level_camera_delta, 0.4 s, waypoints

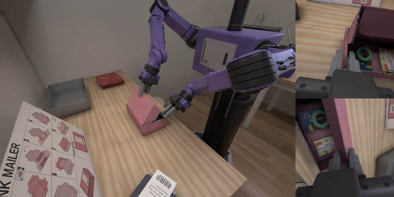R -45 391 614, -41 89 -21, -79 -46 -40, 21. L 65 458 511, -77 52 -38, -42 4 91, 16. Base. Camera 550, -3 57 82, 100 5 0

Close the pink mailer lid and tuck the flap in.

R516523509489501522499 L511474433513495480500 B500500500
